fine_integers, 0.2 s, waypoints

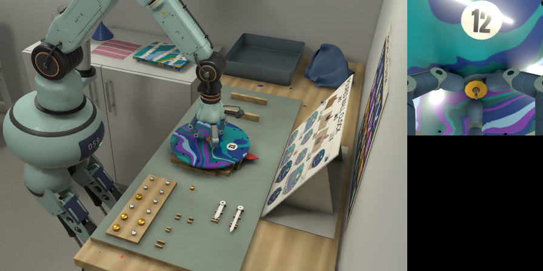R 470 34 59, 1 0 -100, -44 -90 -1, 30, tips 0 -23 132, 20 11 133, -20 12 133. Base. Camera 820 -978 836, -28 77 -58, 93 36 2
46986,3358,5875,-30565,7034,-134,2972,0,-2302,13222,1980,1125,13253,-1958,1167,13259,0,0,0

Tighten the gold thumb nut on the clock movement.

46991,3359,5898,-31363,-159,-245,2933,0,-2326,13209,1993,1125,13246,-1973,1166,13252,-2,2,0
